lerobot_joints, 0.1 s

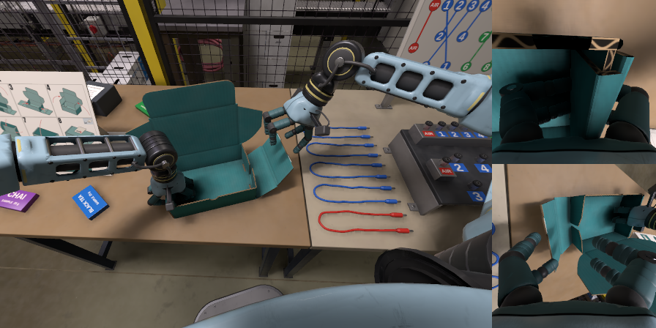R joints 86 69 -87 111 -71 72 130, 445 -202 165, 2 46 -89, 3 89 46, 70, tips 19 -55 132, 19 31 116, -19 32 117, -19 -31 117. L joints 94 23 -122 94 -91 66 162, 451 105 -3, 1 11 -99, -1 99 11, 3, tips 19 11 106, 19 -8 103, -19 -9 102, -19 10 104. Torso joints 677. Base. Camera 120 -21 567, 56 -16 -81, -28 -96 0
{"right_j1.pos": 86.3, "right_j2.pos": 69.0, "right_j3.pos": -86.5, "right_j4.pos": 110.5, "right_j5.pos": -70.8, "right_j6.pos": 72.0, "right_j7.pos": 130.3, "right_grip.pos": 62, "right_thumb_x.pos": 18.5, "right_thumb_y.pos": -55.0, "right_thumb_z.pos": 131.6, "right_index_x.pos": 18.6, "right_index_y.pos": 30.9, "right_index_z.pos": 116.2, "right_middle_x.pos": -18.6, "right_middle_y.pos": 32.1, "right_middle_z.pos": 117.5, "right_ring_x.pos": -18.6, "right_ring_y.pos": -31.4, "right_ring_z.pos": 116.8, "left_j1.pos": 94.0, "left_j2.pos": 22.7, "left_j3.pos": -121.6, "left_j4.pos": 94.3, "left_j5.pos": -91.2, "left_j6.pos": 65.5, "left_j7.pos": 161.9, "left_grip.pos": 2, "left_thumb_x.pos": 18.5, "left_thumb_y.pos": 11.1, "left_thumb_z.pos": 105.5, "left_index_x.pos": 18.6, "left_index_y.pos": -7.8, "left_index_z.pos": 102.6, "left_middle_x.pos": -18.6, "left_middle_y.pos": -8.8, "left_middle_z.pos": 102.4, "left_ring_x.pos": -18.6, "left_ring_y.pos": 10.1, "left_ring_z.pos": 103.9, "t1.pos": 677.0, "forward.pos": 0.0, "left.pos": 0.0, "turn_left.pos": 0.0}

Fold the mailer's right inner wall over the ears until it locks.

{"right_j1.pos": 81.6, "right_j2.pos": 74.9, "right_j3.pos": -86.2, "right_j4.pos": 106.9, "right_j5.pos": -64.0, "right_j6.pos": 68.9, "right_j7.pos": 117.6, "right_grip.pos": 51, "right_thumb_x.pos": 18.5, "right_thumb_y.pos": -45.0, "right_thumb_z.pos": 130.6, "right_index_x.pos": 18.6, "right_index_y.pos": 26.5, "right_index_z.pos": 111.5, "right_middle_x.pos": -18.6, "right_middle_y.pos": 28.1, "right_middle_z.pos": 111.5, "right_ring_x.pos": -18.6, "right_ring_y.pos": -27.4, "right_ring_z.pos": 111.8, "left_j1.pos": 92.9, "left_j2.pos": 22.2, "left_j3.pos": -122.0, "left_j4.pos": 93.2, "left_j5.pos": -91.3, "left_j6.pos": 65.0, "left_j7.pos": 161.4, "left_grip.pos": 0, "left_thumb_x.pos": 18.5, "left_thumb_y.pos": 1.6, "left_thumb_z.pos": 97.7, "left_index_x.pos": 18.6, "left_index_y.pos": 3.6, "left_index_z.pos": 93.9, "left_middle_x.pos": -18.6, "left_middle_y.pos": 2.4, "left_middle_z.pos": 93.8, "left_ring_x.pos": -18.6, "left_ring_y.pos": -4.5, "left_ring_z.pos": 92.7, "t1.pos": 676.2, "forward.pos": -0.1, "left.pos": -0.1, "turn_left.pos": 0.0}
